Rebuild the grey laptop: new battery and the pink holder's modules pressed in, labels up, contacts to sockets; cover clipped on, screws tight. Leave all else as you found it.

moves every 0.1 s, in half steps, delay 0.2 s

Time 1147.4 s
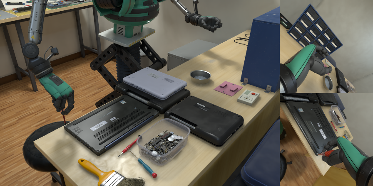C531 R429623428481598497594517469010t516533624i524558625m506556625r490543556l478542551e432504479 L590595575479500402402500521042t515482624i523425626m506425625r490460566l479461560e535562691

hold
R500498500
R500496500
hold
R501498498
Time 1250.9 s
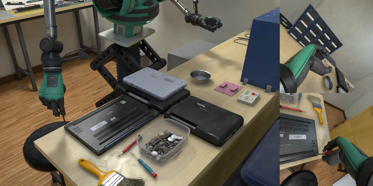C531 R428623427491598518510519402010t515533624i524558625m506556625r490543556l478542551e429500486 L590595575479500402402500521042t515482624i523425626m506425625r490460566l479461560e535562691

R500502500
R500492500
R500484500500488500500
R501486498500448500500
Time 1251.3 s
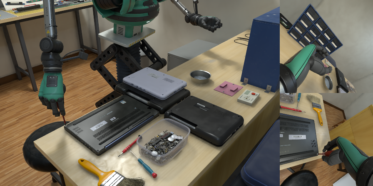C531 R428623427491598518510519402010t515533624i524559625m506556625r490543556l478542551e428500486 L590595575479500402402500521042t515482624i523425626m506425625r490460566l479461560e535562691

R504494501500408500500
R505500504500390500500
R502500504498386499500
R501500506500384497500
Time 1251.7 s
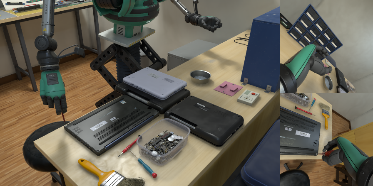C531 R429621427485598514543519412010t516533624i524559625m506556625r490543556l478542551e436498482 L590595575479500402402500521042t515482624i523425626m506425625r490460566l479461560e535562691

R501500506500384497500
R501500506500386500500
R499500504500386500500
R498500506500386500500
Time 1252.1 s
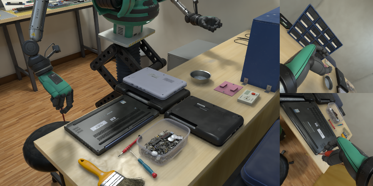C531 R429621428480598498594519473010t516533624i524559625m506556625r490543556l478542551e436503477 L590594575479500402402500521042t515482624i523425626m506425625r490460566l479461560e535562691

R496500505501384498500
R497500503501384498500
R496500502500386500500
R496500502498386499500
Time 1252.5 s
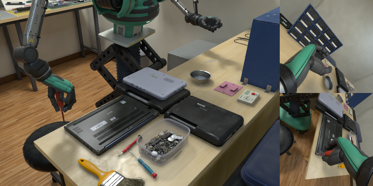C531 R429621428488598485583518552010t516533624i524559625m506556625r490543556l478542551e435509473 L590594575479500402402500521042t515482624i523425626m506425625r490460566l479461560e535562691

R497500500498386499500
R497500500500386500500
R497498497499384502500
R497498497499384502500
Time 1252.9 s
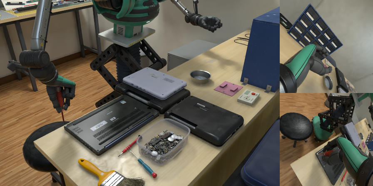C531 R429621429504598481518518597010t516533624i524559625m506556625r490543556l478542551e437511470 L590594575478500402402500522042t515482624i523425626m506425625r490460566l479461560e535562691

R498500499500386500500
R500500497500386500500e522470510
R500500497497386500500
R500500497497386500500
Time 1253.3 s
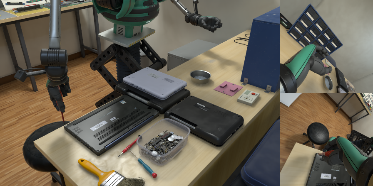C531 R428621429517598491440517578010t516533624i524559625m506556625r490543556l478542551e441508471 L590595575479500402402500521042t515482624i523425626m506425625r490460566l479461560e535562691

R503500497498396499500
R501500498498436499500
hold
hold
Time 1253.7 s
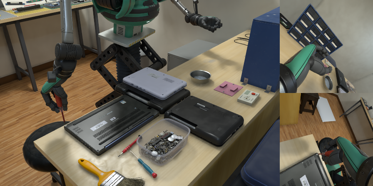C531 R428622429518598506402518509010t516533624i524559625m506556625r490543556l478542551e444501474 L590595575479500402402500521042t515482624i523425626m506425625r490460566l479461560e535562691

R501500498
R502504501
R502506501
R500508500
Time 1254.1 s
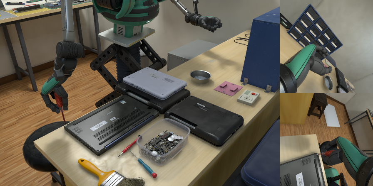C531 R428622429518598507402518500010t516533624i524559625m506556625r490543556l478542551e444500475 L590594575479500402402500521042t515482624i523425626m506425625r490460566l479461560e535562691

R498506499
R500504500
hold
hold
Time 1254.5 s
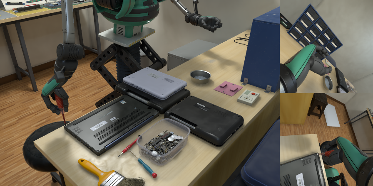C531 R428623429518598507402518500010t516533624i524559625m506556625r490543556l478542551e445501474 L590595575479500402402500521042t515482624i523425626m506425625r490460566l479461560e535562691

hold
R499502502
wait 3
R502502501500508500500
R500502503502522501500
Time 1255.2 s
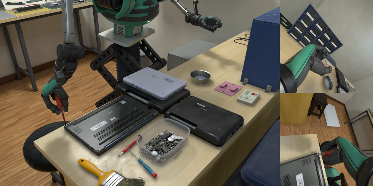C531 R428623429518598507402518500010t516533624i524559625m506556625r490543556l478542551e445501474 L590595575479500402402500521042t515482624i523425626m506425625r490460566l479461560e535562691

R500504503502536501500
R500504503500550500500
R502504504500564500500
R502504504501578498500
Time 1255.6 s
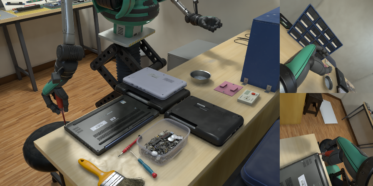C531 R428623429518598504403518514010t516533624i524559625m506556625r490543556l478542551e444502473 L590595575479500402402500521042t515482624i523425626m506425625r490460566l479461560e535562691

R500504503503584500500
R502504501503584500500
R503504503501576498500
R503506503500564500500
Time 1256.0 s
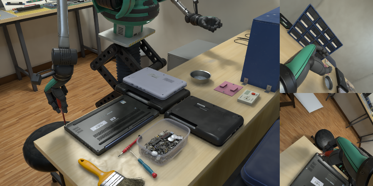C531 R428623430518598494423518561010t516533624i524559625m506556625r490543556l478542551e442506471 L590595575479500402402500521042t515482624i523425626m506425625r490460566l479461560e535562691

R502506501500544500500
hold
hold
hold
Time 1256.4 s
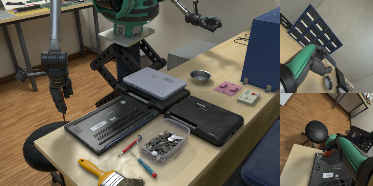C531 R429623430513598486458518589010t516533624i524559625m506556625r490543556l478542551e440509470 L590595575479500402402500521042t515482624i523425626m506425625r490460566l479461560e535562691

R500504500503508500500
R500506500503522500500
R500506500500538500500
R503504500500552500500
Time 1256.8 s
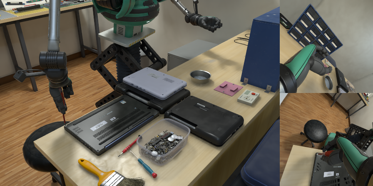C531 R429623430513598486461518590010t516533624i524559625m506556625r490543556l478542551e440510470 L590595575479500402402500521042t515482624i523425626m506425625r490460566l479461560e535562691

R503504500502566501500
R504506498503578500500
R504506498501584498500
R504504498500584500500
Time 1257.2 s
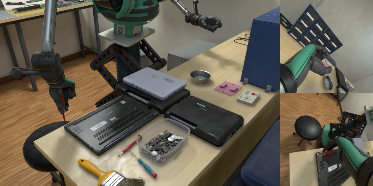C531 R429623429507598482495518598010t516533624i524559625m506556625r490543556l478542551e438512469 L590595575479500402402500521042t515482624i523425626m506425625r490460566l479461560e535562691

R503504497502576501500
R503504497501564498500
R501504498501544498500
hold
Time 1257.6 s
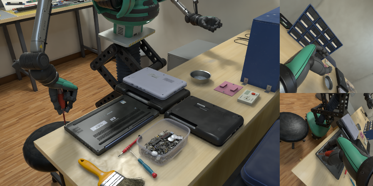C531 R430623429495598481550518585010t516533624i524559625m506556625r490543556l478542551e436512470 L590595575479500402402500521042t515482624i523425626m506425625r490460566l479461560e535562691

hold
hold
R500504500500508500500
R500504500500522500500
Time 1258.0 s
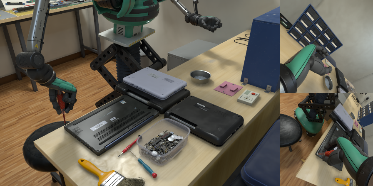C531 R430623429492598483566518573010t516533624i524559625m506556625r490543556l478542551e435512471 L590595575479500402402500521042t515482624i523425626m506425625r490460566l479461560e535562691

R500504497501538498500
R500506497501552498500
R500504497500564500500t502517494i498489496m501497499
R500504497500578500500
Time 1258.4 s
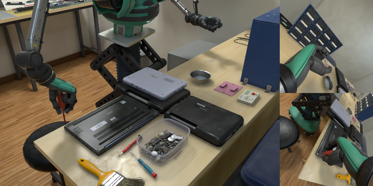C531 R430623428490598484576518563010t516533624i524559625m506556625r490543556l478542551e435512471 L590595575479500402402500521042t515482624i523425626m506425625r490460566l479461560e535562691

R498504496501584498500
R497504497501584498500
R497504497500576500500
R498504499502564501500
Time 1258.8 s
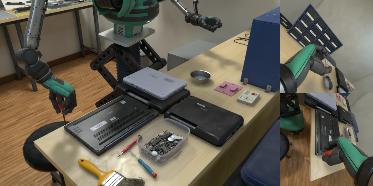C531 R430623428484598491597518516010t516533624i524558625m507556625r490543556l478542551e434509474 L590595575479500402402500521042t515482624i523425626m506425625r490460566l479461560e535562691

R498504499503544500500
R499504502501520498500
R499504502500506500500
hold
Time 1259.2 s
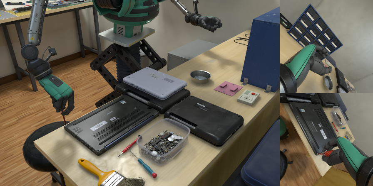C531 R429623427481598500594518472010t516533624i524558625m507556625r490543556l478542551e433505477 L590595575479500402402500521042t515482624i523425626m506425625r490460566l479461560e535562691

R500504500500500500500
R500504500500508500500
R497506500500522500500
R497504500500536500500
